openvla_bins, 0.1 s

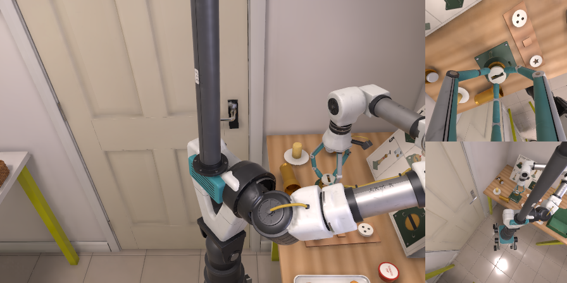R 376 117 1146, 7 75 65, -85 39 -36, 38, tips 0 -23 199, 23 14 199, -23 14 199. Base. Camera 985, -7 -76 -65

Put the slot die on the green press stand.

128 129 129 128 128 128 34 128 124 129 134 132 130 122 132 130 128 128 128
